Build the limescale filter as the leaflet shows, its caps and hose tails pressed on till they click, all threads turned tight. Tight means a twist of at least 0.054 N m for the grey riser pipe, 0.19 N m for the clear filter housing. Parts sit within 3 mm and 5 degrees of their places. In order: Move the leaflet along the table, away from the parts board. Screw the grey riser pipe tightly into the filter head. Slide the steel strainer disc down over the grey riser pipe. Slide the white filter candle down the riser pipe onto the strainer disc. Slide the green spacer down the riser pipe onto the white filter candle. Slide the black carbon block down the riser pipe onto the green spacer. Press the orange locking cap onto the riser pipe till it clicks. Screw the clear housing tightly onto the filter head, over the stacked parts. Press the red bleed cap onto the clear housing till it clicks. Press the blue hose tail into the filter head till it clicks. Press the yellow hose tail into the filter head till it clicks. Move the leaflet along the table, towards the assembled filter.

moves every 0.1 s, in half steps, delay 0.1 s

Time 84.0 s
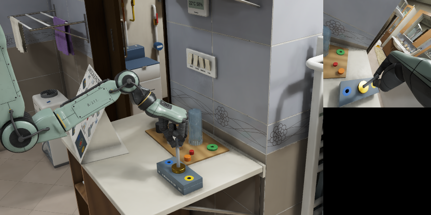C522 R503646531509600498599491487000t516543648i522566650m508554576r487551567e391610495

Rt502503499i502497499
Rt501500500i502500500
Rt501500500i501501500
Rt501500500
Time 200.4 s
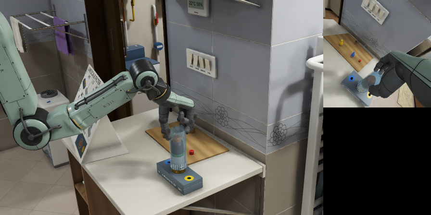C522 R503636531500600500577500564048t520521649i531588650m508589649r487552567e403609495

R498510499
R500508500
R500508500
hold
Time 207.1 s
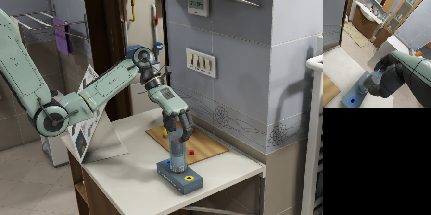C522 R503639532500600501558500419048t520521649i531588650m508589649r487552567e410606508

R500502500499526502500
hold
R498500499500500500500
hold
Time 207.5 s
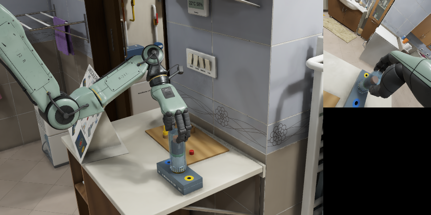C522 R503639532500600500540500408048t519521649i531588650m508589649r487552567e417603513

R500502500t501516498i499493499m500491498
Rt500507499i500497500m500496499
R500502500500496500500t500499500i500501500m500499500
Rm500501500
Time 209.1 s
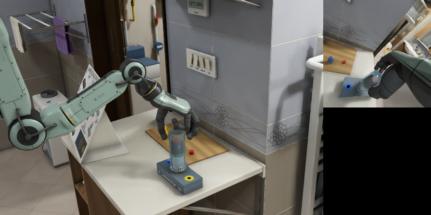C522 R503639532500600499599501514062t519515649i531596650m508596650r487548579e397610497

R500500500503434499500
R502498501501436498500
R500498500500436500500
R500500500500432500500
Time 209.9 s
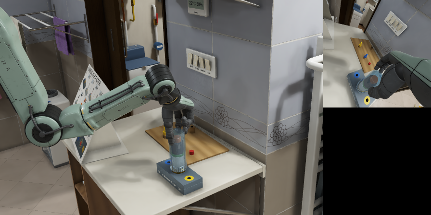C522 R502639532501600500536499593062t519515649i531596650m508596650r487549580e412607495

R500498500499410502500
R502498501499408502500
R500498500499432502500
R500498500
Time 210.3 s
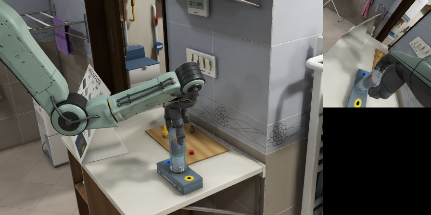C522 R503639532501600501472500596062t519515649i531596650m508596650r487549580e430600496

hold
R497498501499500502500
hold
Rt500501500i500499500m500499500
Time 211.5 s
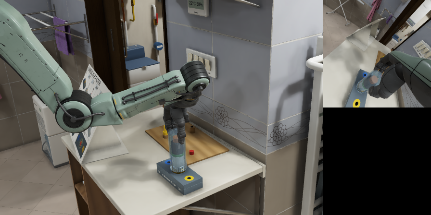C522 R502639532500600500469500595052t519518649i531589650m508588650r487549580e433598497

R500500500500530500500t502519497i499491498m499491497
R500500500500564500500r500500496
R500500500501584498500t502519497i499489498m500490497r500500497
R500500500501588498500t501519497r500500497
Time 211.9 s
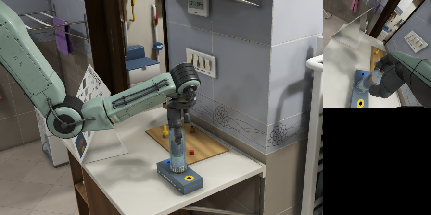C522 R503639532499600500501500600048t519521649i531588650m508588650r487549575e427602496

R500500500500584500500r500501497
R500500500500580500500r500501497
R500500500499576497500
R499500502499572497500t503519497r500501497
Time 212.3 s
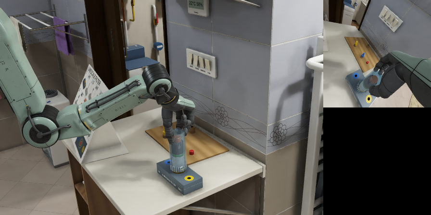C522 R503639532499600500560500580048t518520649i531588650m508587650r487550571e410607495

R499500502500568500500
R500500500500564500500
R500500500498564499500m500491498r500501498
R499500502498564499500
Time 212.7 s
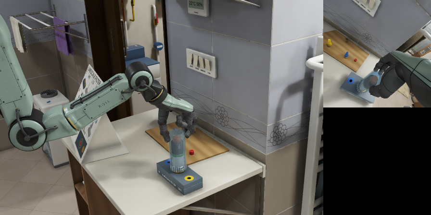C522 R503639532499600501589500546048t518520649i531587650m508587650r487550569e399609495

R499500502498562499500
R501500503500562500500
R501500503500566500500
R501500503500566500500
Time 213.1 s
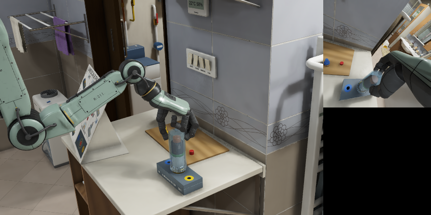C522 R503639532500600501600500493048t518520649i531587650m508588650r487551567e397610497

R501500503499568502500
R502500501499574502500
R501500503499578502500
R501500503499582502500
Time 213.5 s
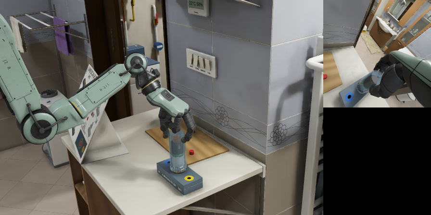C522 R503639532501600501586500449048t518520649i531587650m508587650r487551567e403608502

R501500503499588502500t505519497
R501500503498568503500
R503500502498530503500
hold
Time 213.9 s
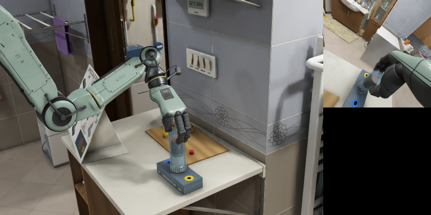C522 R502639532501600500541500409048t518520649i531587650m508588650r487551567e415604511

hold
Ri498491498
Rt502509499i499496499m500496499
R503500502500498500500t499500500i501500500m500501500
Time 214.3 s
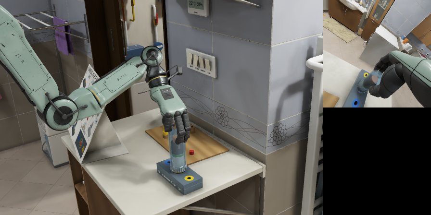C522 R502639532500600500541500409048t518520649i531587650m508587650r487551567e416604512

R502500501500496500500t500499500i501500500
R501500503502490501500i500501500m500501500
R501500503501460503500t501500500m500501500
R501500503499426502500t500499500i500502500m500501500
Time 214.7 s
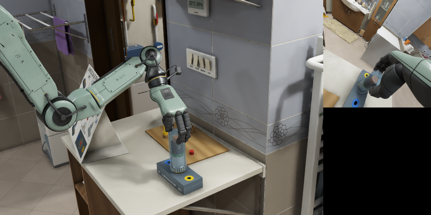C522 R503639532500600501547500412052t518518649i532589650m508590650r487551567e415604512

R500500500500416500500t500495500i500506500m500505500r500499501
R497500498501420498500t501494500i500507500m501508500r500498506
R498500499501422498500t501497500r500497508
R499502502500428500500t501501500m500503500r500498508
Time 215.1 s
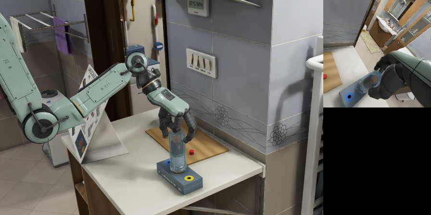C522 R502639532500600500589500455063t519514649i531595650m508596650r487549571e404608503

R500502500500432500500i499501500r500500506
R500502500501434498500m500499500r500500504
R498500499501434498500r500500503
R498500499500436500500
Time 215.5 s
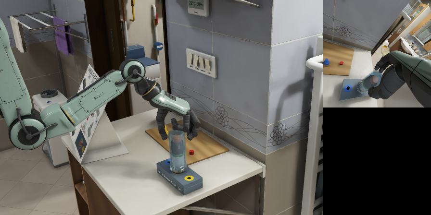C522 R503639532500600500600500505063t519515649i530597650m508597650r487548578e397610497

R500500500502436501500
R500502500502436501500
R500502500500436500500
R500500500500436500500
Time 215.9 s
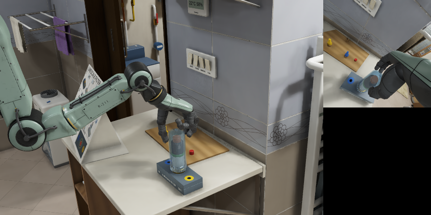C522 R502639532500600500586500552062t519515649i530597650m508597650r487548580e398609495

R500500500502432501500
R500500500502428501500
R501500498500424500500
R501500498499418502500
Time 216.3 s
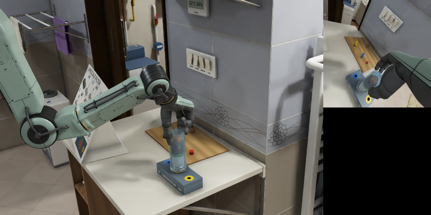C522 R502639532501600500554499584062t519515649i530597650m508597650r487548580e408608495

R500500500499414502500
R500500500499408502500
R500500500499410502500
R500498500501442503500
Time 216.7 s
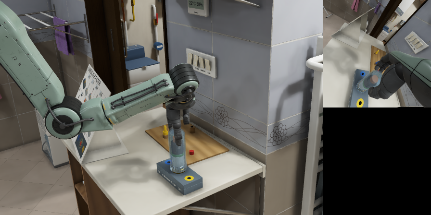C522 R502639532501600500483500599062t519515649i530597650m508597650r487548580e426602495

R499498502499478502500
R497500501499496502500
hold
hold
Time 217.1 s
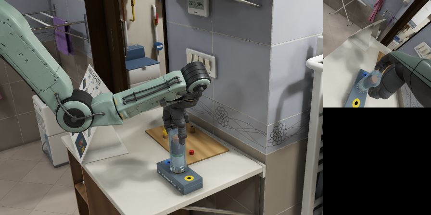C522 R502639532500600501465499594062t519515649i530597650m508597650r487548580e434598497

hold
hold
hold
R500500500
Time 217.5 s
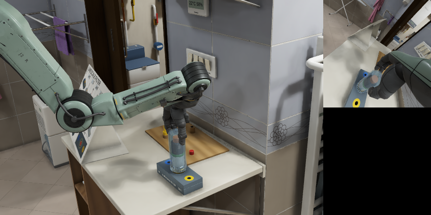C522 R502639532500600501466499594062t519515649i530597650m508597650r487548580e434598497

hold
hold
Rt500503500i500497500m500496500
R500502500500502500500t500505500i500495500m500494500
R500500500500504500500
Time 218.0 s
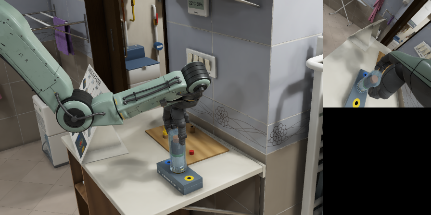C522 R502639532500600501466499594062t519515649i530597650m508597650r487548580e434598497

Rt500504500i500495500m500494500
R500500500500502500500t500499500i500495500m500494500
R500500500500504500500i500495500m500494500
R500500500t501504499i500499500m500498499
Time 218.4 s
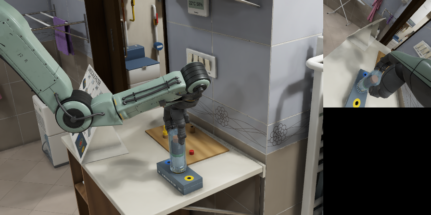C522 R502640532500600501468499595052t519519649i530590650m508589650r487548580e433598497

R500500500500508500500t501513498i500497499m500496498r500501497
R501500498500540500500t502520497i499494499m499493497r500500496
R501500498500572500500i499493499m499492498
R500500500498586499500t501519497i499491499m499491498r500500497
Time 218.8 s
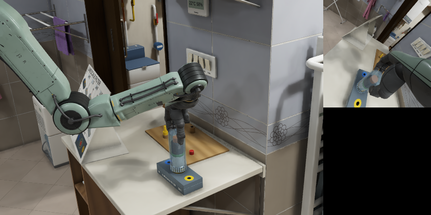C522 R503640532500600500481500598049t520520648i531589650m508588650r487549577e430600496

R499500502498588499500r500500497
R499500502500584500500r500500497
R500500500501578498500r500501497
R502500501501574498500r500501497
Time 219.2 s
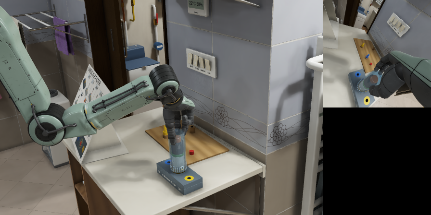C522 R503640532500600500538500593049t519521648i530589650m508588650r487549574e412607495

R501500503498570499500
R501500503498566499500r500501497
R502500501498564499500
R502500501500564500500
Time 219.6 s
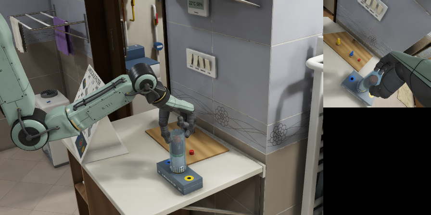C522 R503640532500600500584500554049t519520648i530589650m508588650r487550570e400609495

R501500503500564500500r500502499
R501500503498564499500
R502500501497564501500
R502500501499566502500
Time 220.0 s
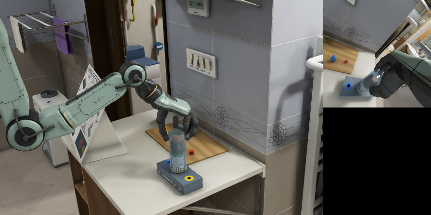C522 R503640532500600501600500508049t518520648i530588650m508588650r487552568e396610496

R501500503499566502500
R502500501499570502500
R502500501499574502500
R502500501499578502500
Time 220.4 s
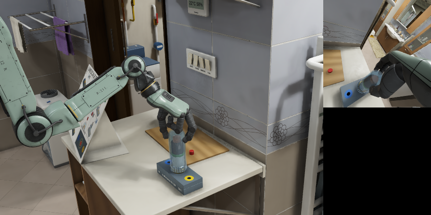C522 R502640532500600501591500458049t518520648i530588650m508588650r487552568e401609501

R502500501499584502500
R502500501498584503500
R503500502498558503500
R503500502498524503500t504519497
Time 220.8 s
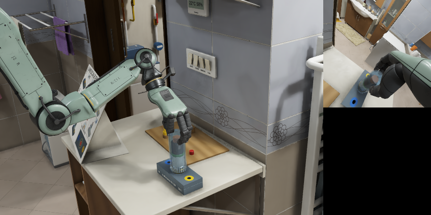C522 R502640532501600501550500413049t518520648i530588650m508588650r487552568e413605510

hold
hold
Rt504516498i499493499m500492498
R503500502502496501500t501507499i500497499m500497499
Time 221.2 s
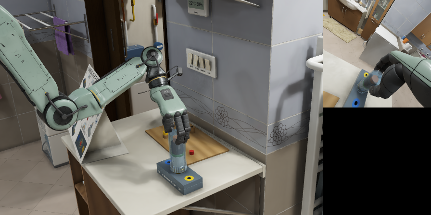C522 R502640532501600500540500409049t518520648i530588650m508588650r487552568e416604512

Rt499500500i500501500m500501500
R502500501499490502500t500499500
R502500501499460502500i500501500m500501500
R499502502499428502500t501500500i500501500m500501500
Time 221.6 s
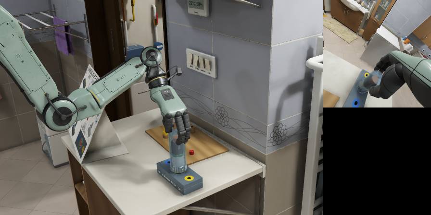C522 R503640532501600500544500410052t517518649i530590650m507589650r487552568e415604512

R497500501500416500500t500498500i500503500m500502500
R497498498500418500500t500495500i500506500m500507500r500499502
R498500499500422500500t500495500i500506500m500507500r500497507
R500502500500428500500t501498500m501505500r500497508
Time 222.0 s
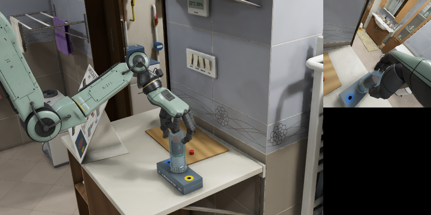C522 R503640532500600500586500448057t518516649i530593650m507592650r487552568e404608503

R500502500501430498500t501501500m501501500r500498508
R499502502503432499500r500499505
R497502501502436501500
R498500499500436500500r500500502
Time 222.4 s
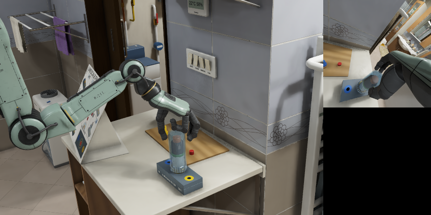C522 R503640532500600500600500499063t519515649i530596650m508597650r487549578e397610497

R500500500500436500500
R502502501500436500500
R502502501502436501500
R500500500502436501500
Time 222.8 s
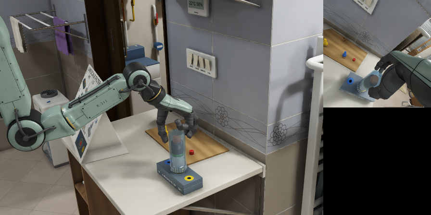C522 R502640532500600499589500546062t519515649i530596650m508597650r487548580e398609495

R501500498500432500500
R500500500500428500500
R500500500500424500500
R500500500499418502500
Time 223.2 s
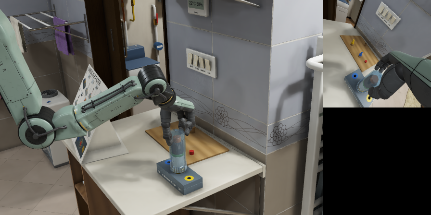C522 R502640532501600500554500584062t519515649i530597650m508597650r487549580e408608495

R500500500501412503500
R501500498501408503500
R500500500499410502500
R499498502499442502500
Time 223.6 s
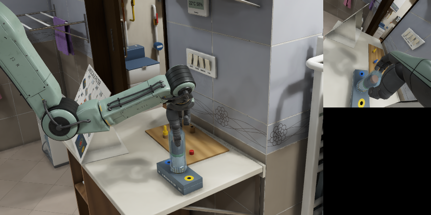C522 R502640532501600501491499600062t519515649i530597650m508597650r487549580e426602495

R499498502499478502500
hold
hold
hold
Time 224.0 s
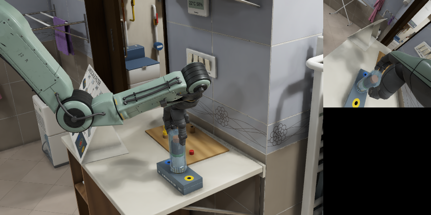C522 R502640532501600501465500594062t519515649i530597650m508597650r487549580e434598497

hold
R500502500499502502500t501503500i500497500m500496500
Rt501505500i500495500m500495500
R500500500500504500500m500494500
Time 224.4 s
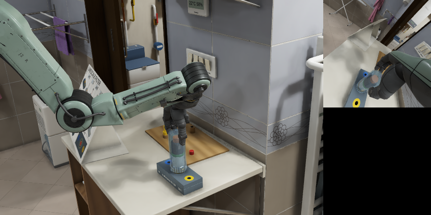C522 R502640532500600500466500594061t519516649i530596650m508596650r487549580e434598497

Rt500504500i500495500m500494500
R500500500500502500500t500499500i500495500m500494500
R500500500500502500500i501495500m500498500
R500500500500504500500t500503500i500499500m500498499
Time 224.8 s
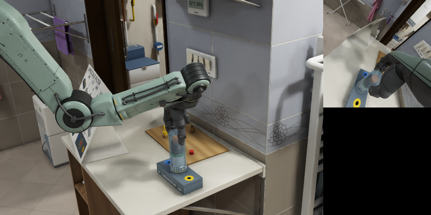C522 R502640532500600500468500595052t519519649i530591650m508590650r487549580e433598497

R501500498500510500500t501511499i500497499m500495498r500500497
R501500498500540500500t501518498i499493499m499492498r500500496
R500500500500572500500t501518497i499491498m499491497
R498500499500586500500t501518497i499490498m499490497r500500497
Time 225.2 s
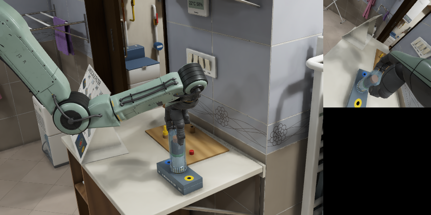C522 R503640532500600500482500598049t519520649i531589650m508588650r487549577e430600496

R500500500501588498500t501519497r500500497
R500500500499584497500t502518497m500490498r500500497
R500500500498578499500r500500497
R500500500500574500500r500501497
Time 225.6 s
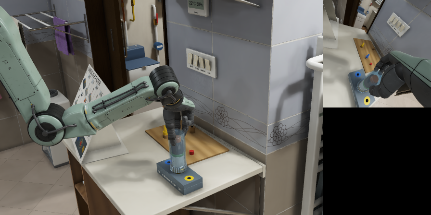C522 R503640532499600500538500592048t519521649i531588650m508588649r487549574e412607495

R500500500501570498500
R500500500499566497500r500501497
R499500502498566499500
R501500503500564500500
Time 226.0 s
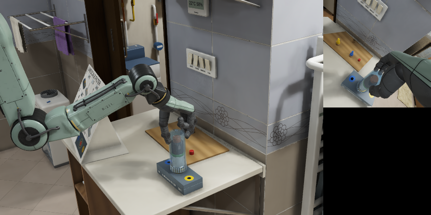C522 R503640532500600500584500554048t519520649i531588650m508587650r487550570e400609495

R502500501500562500500r500502498
R502500501498562499500
R502500501498564499500
R501500503500566500500
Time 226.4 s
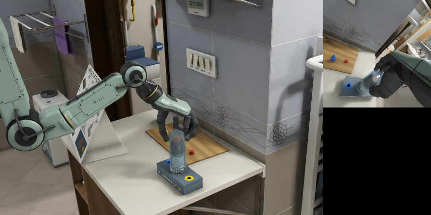C522 R503640532500600500600500508048t518520649i531588650m508587650r487552567e396610496

R501500503500568500500
R502500501499570502500
R502500501499574502500t504520497
R502500501499578502500
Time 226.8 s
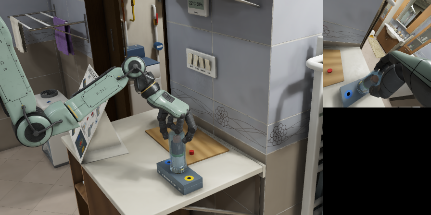C522 R503640532501600501593500464048t518520649i531588650m508587650r487552567e401609501

R502500501499582502500
R502500501499584502500
R502500501499558502500
R503498502499524502500
